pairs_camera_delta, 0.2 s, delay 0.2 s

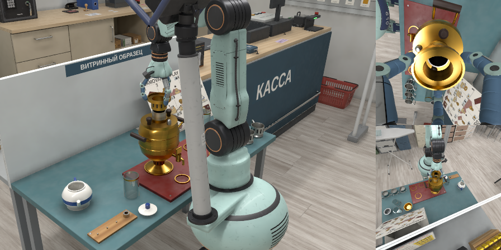R -110 -107 1466, -4 89 45, -53 -40 75, 85, tips 0 -51 146, 44 25 147, -43 24 147. Base. Camera 879, 3 -90 -44

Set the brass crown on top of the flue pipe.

position x=-1 y=+12 z=+6 rotation rx=-0.7 ry=+0.0 rz=-0.1 grip=-15 thumb thumb_x=+0 thumb_y=+20 thumb_z=-3 index index_x=-25 index_y=-17 index_z=-6 middle middle_x=+26 middle_y=-14 middle_z=-6 | base forward=+0 left=+0 turn_left=+0.0
